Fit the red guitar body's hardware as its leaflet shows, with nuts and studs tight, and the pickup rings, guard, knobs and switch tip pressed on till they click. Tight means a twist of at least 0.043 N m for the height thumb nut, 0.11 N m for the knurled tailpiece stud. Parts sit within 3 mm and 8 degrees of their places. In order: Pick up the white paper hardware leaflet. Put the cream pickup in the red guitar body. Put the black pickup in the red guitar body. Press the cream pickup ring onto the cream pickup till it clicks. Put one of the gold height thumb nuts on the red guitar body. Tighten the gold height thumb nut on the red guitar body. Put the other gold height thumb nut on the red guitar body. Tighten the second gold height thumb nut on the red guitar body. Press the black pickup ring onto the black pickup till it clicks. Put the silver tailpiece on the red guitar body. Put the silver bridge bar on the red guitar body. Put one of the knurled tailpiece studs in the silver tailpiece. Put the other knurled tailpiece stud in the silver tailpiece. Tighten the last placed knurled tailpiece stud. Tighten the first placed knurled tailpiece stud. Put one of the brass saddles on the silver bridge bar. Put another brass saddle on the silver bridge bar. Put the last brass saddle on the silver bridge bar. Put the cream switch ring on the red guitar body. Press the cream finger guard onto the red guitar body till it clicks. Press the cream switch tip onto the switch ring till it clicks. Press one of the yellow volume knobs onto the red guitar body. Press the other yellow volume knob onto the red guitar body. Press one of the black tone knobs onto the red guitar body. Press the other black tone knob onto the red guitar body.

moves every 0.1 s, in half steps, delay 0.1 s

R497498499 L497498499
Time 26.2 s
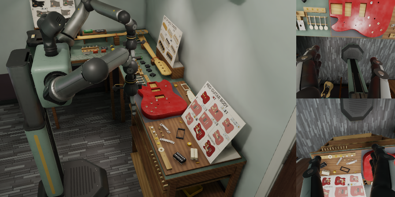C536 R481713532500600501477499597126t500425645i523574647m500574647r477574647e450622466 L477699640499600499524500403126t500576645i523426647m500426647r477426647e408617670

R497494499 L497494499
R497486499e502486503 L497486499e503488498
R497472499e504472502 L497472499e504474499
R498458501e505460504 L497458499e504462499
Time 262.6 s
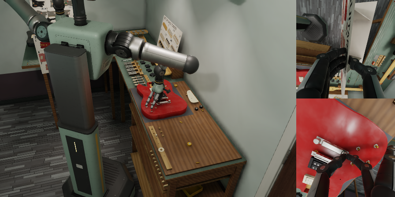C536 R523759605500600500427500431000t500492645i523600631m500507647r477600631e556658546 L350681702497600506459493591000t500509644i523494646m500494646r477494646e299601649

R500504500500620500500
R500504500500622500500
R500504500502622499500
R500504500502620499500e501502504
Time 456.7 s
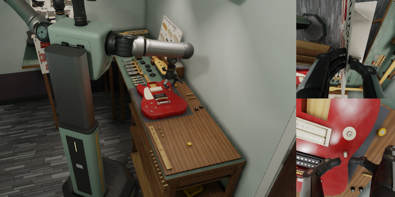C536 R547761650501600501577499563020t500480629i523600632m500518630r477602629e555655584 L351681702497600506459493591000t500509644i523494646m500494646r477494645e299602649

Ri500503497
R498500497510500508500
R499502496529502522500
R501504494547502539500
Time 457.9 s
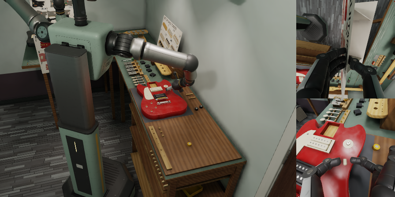C536 R547764650455566560579499561020t500480629i523603629m500518630r477602629e556660555 L351681702497600506459493591000t500509644i523494646m500494646r477494645e299601649

hold
hold
hold
hold
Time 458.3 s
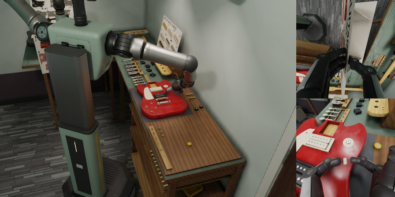C536 R547765650455565561580499561020t500480629i523603629m500518630r477602629e556661555 L351681702497600506459493591000t500509644i523494646m500494646r477494645e299602649

hold
hold
hold
R500498500
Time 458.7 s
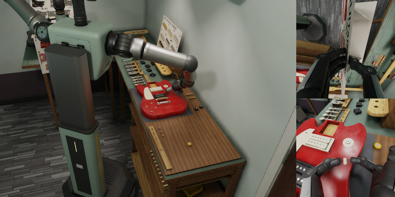C536 R547765650455565561580499561020t500480629i523603629m500518630r477602629e556661555 L351681702497600506459493591000t500509644i523494646m500494646r477494645e299602649

hold
hold
hold
hold
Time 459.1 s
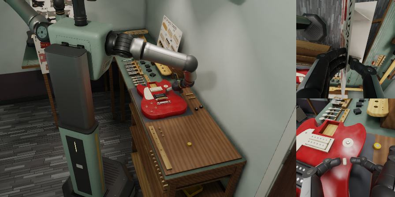C536 R547765651455565561580499561020t500480629i523603629m500518630r477602629e556661555 L351681702497600506459493591000t500509644i523494646m500494646r477494645e299602649

R496500498
R496502498
R499502498
R501502497
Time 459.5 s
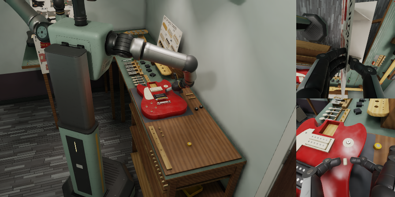C536 R547766650455565561579499561020t500480629i523603629m500518630r477602629e556662555 L351681702497600506459493591000t500509644i523494646m500494646r477494645e299602649

R499504498
hold
R499498498
hold
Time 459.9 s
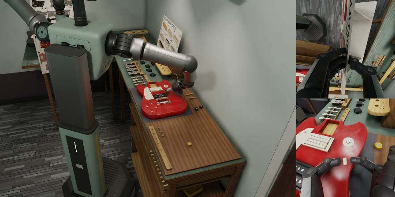C536 R547766650455565561579499561020t500480628i523603629m500518630r477602629e556662556 L351681702497600506459493591000t500509644i523494646m500494646r477494645e299601649

hold
hold
Rt500499501
hold
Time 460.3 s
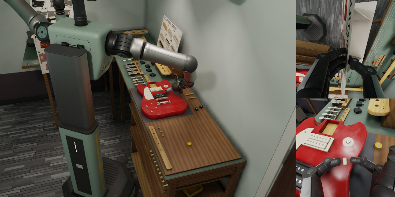C536 R547766650455565561580499561020t500480628i523603629m500518630r477602629e556662556 L351681702497600506459493591000t500509644i523494646m500494646r477494645e299602649

hold
hold
Rt500503500m500497500
Rt500505500m500496500
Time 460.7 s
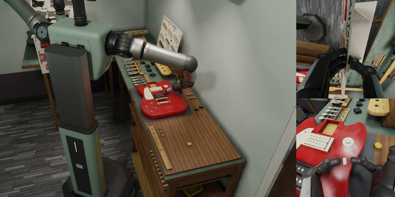C536 R547766650455565561580499561020t500480629i523603629m500518630r477602629e556662556 L351681702497600506459493591000t500509644i523494646m500494646r477494645e299601649

Rm500496500
Rt500504500m500496500 Lt500478487i500514493r500513494
Rt500503500m500496500
Rt500503500m500496500
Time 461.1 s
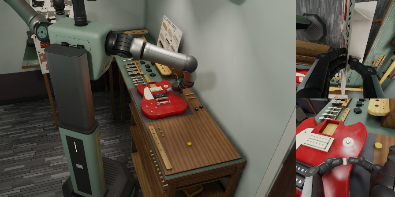C536 R547766651455565561579499561012t500484629i523603629m500514630r477602629e556662556 L351681702497600506459493591000t500509644i523494646m500494646r477494646e299602649

Rt500504500m500496500
Rt500504500m500496501
Rt500504500m500495501
Rt500500499i500499501m500498499
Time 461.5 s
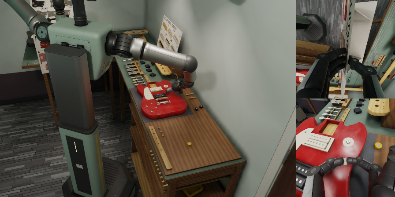C536 R547766650455565561580499561005t500487629i523603629m500509631r477602629e556662556 L351681702497600506459493591000t500509644i523494646m500494646r477494646e299601649

Rt500502498i500495504m500496496r500496503
Rt500503497i500494505m500495495r500494505
Rt500503498i500494505m500496497r500494505
Rt500502499i500494505m500497499r500494505
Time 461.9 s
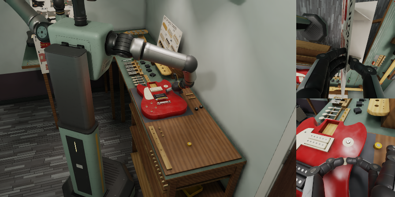C536 R547766651455565561580499561004t500487629i523598633m500509630r477598633e556662556 L351681702497600506459493591000t500509644i523494646m500494646r477494646e299601649

R499496498i500494505r500494505
R499492498500498500500i500495504r500496503
R499486498i500498501r500499500
R499480498i500501499r500502498
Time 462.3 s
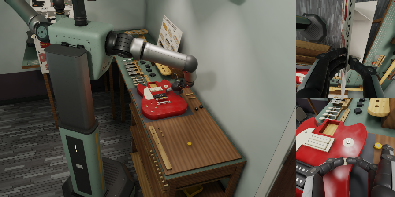C536 R547766650454565560579499561004t500487629i523592638m500509630r477593637e556662556 L351681702497600506459493591000t500509644i523494646m500494646r477494646e299602649

R497482499490500492500
R495488503473500477500i500499500
R493494504455500465500
R494498502442500455500
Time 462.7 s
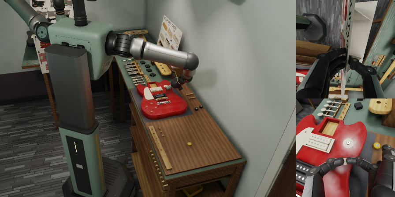C536 R547763651462577551579498561004t500487629i523591638m500508630r477590639e557658556 L351681702497600506459493591000t500509644i523494646m500494646r477494646e299602649

R497500499432498447500t500503499i500498502m500495498r500505497
R499498498426498441500i500496503m500495497r500503497e483504657
R500496500428498442500i500494504m500495497r500501499
R501494502434498447500t500504498m500494496r500497502
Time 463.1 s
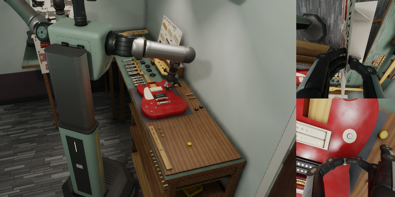C536 R547764650497600506579499562003t500487629i523588640m500508630r477592637e556658576 L351681702497600506459493591000t500509644i523494646m500494646r477494646e299601649

R494500499438498452500i500495502r500493504e412514687
R492500495448500460500i500496502r500493504
R495498496455500465500i500495502r500494504
R502500496470500472500i500495502r500493503e402486614
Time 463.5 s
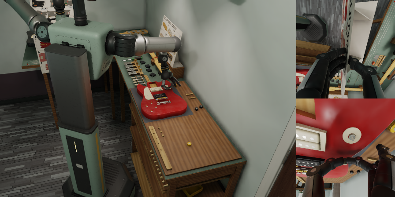C536 R547764649528589465578500563003t500488629i523582643m500508630r477586641e541659612 L351681703497600506459493591000t500509644i523494646m500494646r477494646e299601649

R503506501
R501510497i500499501m500495497r500498501
R503508493t500502499i500504499m500497498r500502499
Ri500507497r500505497
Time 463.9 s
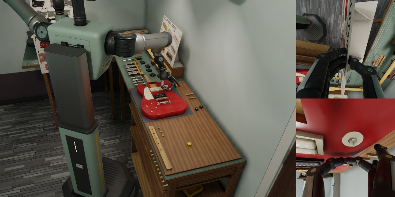C536 R548764649536583458578498563003t500488629i523579645m500508630r477580644e529657625 L350681703497600506459493591000t500509644i523494646m500494646r477494646e298602649

R499500498i500508496r500506497
Ri500506496r500506496
Ri500505497r500505497
hold
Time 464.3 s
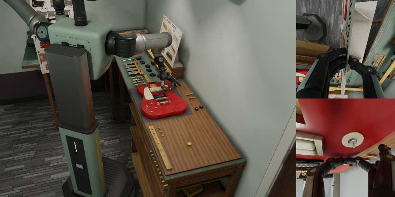C536 R548765649536583458578498563003t500488629i523587640m500508630r477587640e528658626 L350681702497600506459493591000t500509644i523494646m500494646r477494646e298602649

R501500494
R501502494
R502506496
R501506497 Li500513493r500514493
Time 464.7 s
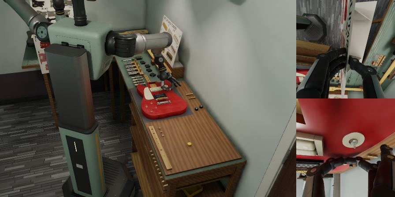C536 R548766649536583458578498563003t500488629i523590639m500508630r477589639e528658626 L350681702497600506459493591000t500509644i523494646m500494646r477494646e298602649

R501506497
R501498497
hold
hold
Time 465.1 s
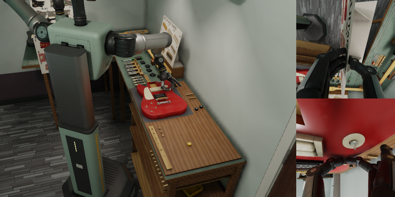C536 R548766649536583458578498563003t500488629i523590639m500508630r477589639e528658626 L350681702497600506459493591000t500509644i523494645m500494646r477494646e298602649

Ri500499500m500496498r500499501
hold
hold
Rt500501499m500498499
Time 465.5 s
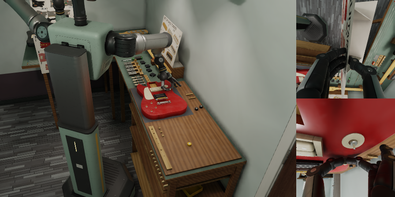C536 R548766649536583458578498563003t500488629i523589639m500508630r477589639e528658626 L350681702497600506459493591000t500509644i523494645m500494646r477494646e298602649

Rt500500499m500501500r500501499
Rt500499500
Rm500501500
Rt500497500i500504498m500504500r500504497
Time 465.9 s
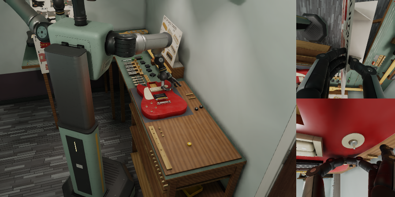C536 R548766649536583458578498563004t500487629i523589639m500509630r477589639e528658626 L350681702497600506459493591000t500509644i523494645m500494646r477494646e298602649

Rt500494500i500508495m500507500r500508494
Rt500493500i500509493m500509500r500509494
Ri500508494r500507495
Ri500506495r500506496
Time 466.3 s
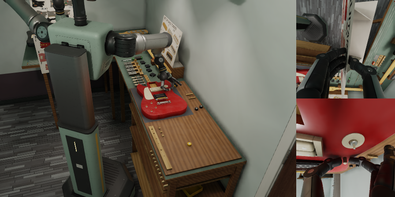C536 R548766649536583458578498563017t500482629i523597634m500516630r477598633e528658626 L350681702497600506459493591000t500509644i523494645m500494646r477494646e298602649

Ri500504497
Rr500503498
Ri500502498
hold
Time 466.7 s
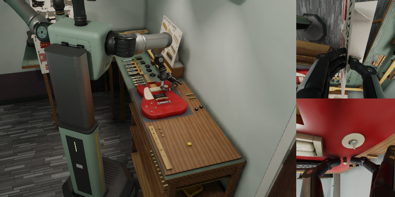C536 R548766649536583458578498563022t500480629i523601630m500519630r477603629e528658626 L350681702497600506459493591000t500509644i523494645m500494646r477494646e298602649

hold
R501494497i500502498
R501488497i500503497r500502498
R501480497
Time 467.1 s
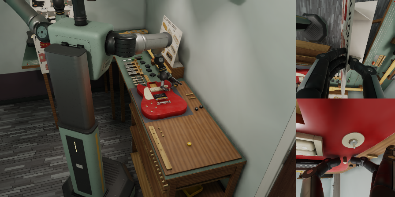C536 R548765649536583458578498563022t500479629i523600631m500519630r477601631e529658625 L350681702497600506459493591000t500509644i523494645m500494646r477494646e298602649

R501474497
R502474496511500510500e532464479
R503476498533500524500e579438427
R502478496548502538500e606440373
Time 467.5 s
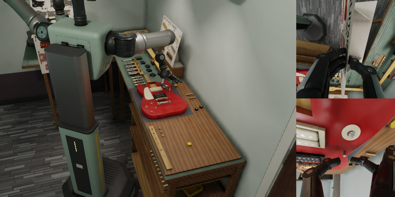C536 R548761649534585461578498563022t500479629i523601631m500519630r477601631e533653623 L350681703497600506459493591000t500509644i523494645m500494646r477494646e298602649

R501486494559502547500e607460335
R502492496557500544500
R502496499534500523500
hold
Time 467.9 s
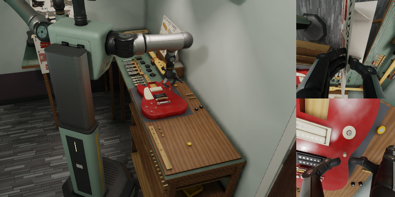C536 R548759649504600499579497562022t500479629i523601631m500519630r477601631e553644593 L351681702497600506459493591000t500509644i523494645m500494646r477494646e298601649

hold
R498498501501500502500
hold
R501498494
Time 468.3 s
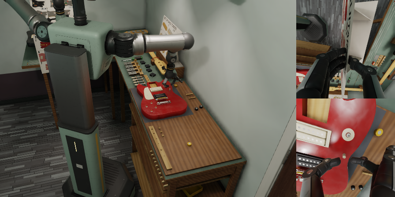C536 R547759651503600501578497562022t500479629i523601631m500519630r477601631e555644589 L350681703497600506459493591000t500509644i523494645m500494646r477494646e299601649

Rt500500501m500501501
Rt500492509m500509509
Rt500474518m500527517
Rt500457516m500541515
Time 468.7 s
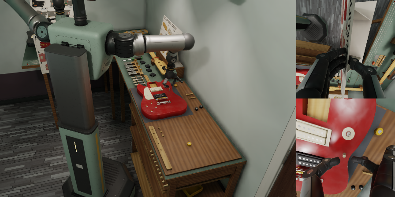C536 R547759650503600502579497562032t500475634i523601631m500524636r477601631e555644588 L351681702497600506459493591000t500509644i523494645m500494646r477494646e298601649

Rt500455507m500543506
Rt500471501m500530500
Rt500482497m500515498
hold
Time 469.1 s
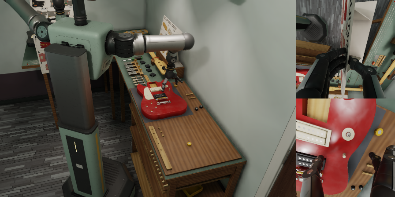C536 R547759650503600502578497562125t500430647i523601631m500572647r477601631e555644588 L351681702497600506459493591000t500509644i523494645m500494646r477494646e299601649

hold
R501486497t500501499i500502498m500498500r500502498e501502494
R499474496500498500500t500505500m500494500e503504491
R500478493502488499500t500508500m500491500e505502485
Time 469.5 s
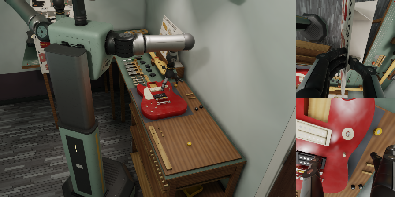C536 R547757650503600502578497562126t500426645i523600631m500572647r477601631e555644588 L351681703497600506459493591000t500509644i523494645m500494646r477494646e298601649

R500486493504478495500t500510500m500490500r500502498
R501490494504474495500t500510499m500490499 Li500513494r500515492
R501492494505472497500t500508499m500490499
R501494494505472497500t500506500m500490500
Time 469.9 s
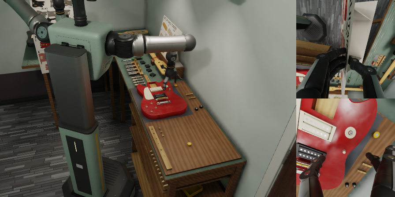C536 R547754649505600504569494572107t500436646i523600632m500561647r477600631e556644584 L351681702497600506459493591000t500509644i523494645m500494646r477494646e299602649

R500498493505474497500t500506500m500490500
R498504494503482498500t500507500m500489500
R501512494502492499500t500508500m500488500
Rt500508499m500488500
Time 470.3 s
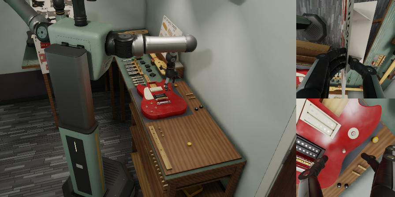C536 R548755648506599508555490583084t500444645i523600632m500546646r477600631e557644581 L351681702497600506459493591000t500509644i523493646m500494646r477494645e299602649

Rt500509500m500489500
R499498498t500509500m500489500
Rt500509500m500489500
Rt500509500m500488500
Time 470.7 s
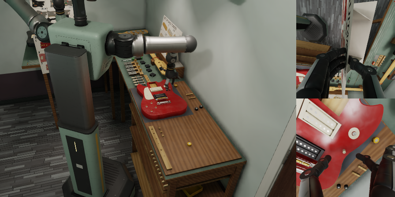C536 R548756648506599508555490583065t500452645i523600632m500534647r477600631e557644581 L351681702497600506459493591000t500509644i523493646m500494646r477494645e299602649

Rt500509500m500488500
Rt500510500m500495500
Rt500511500m500495500
Rt500512500m500496500
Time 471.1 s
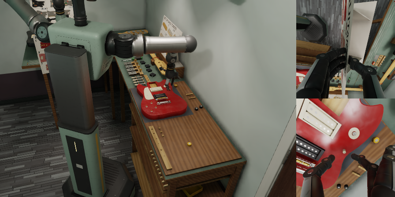C536 R548756648506599508555490583040t500464645i523600632m500522647r477600631e557644581 L351681702497600506459493591000t500509644i523493646m500494646r477494645e299602649

Rt500512500
Rm500499500
Rt500503499i500502498m500494498r500501499
Rt500502500i500503497m500499500r500502498
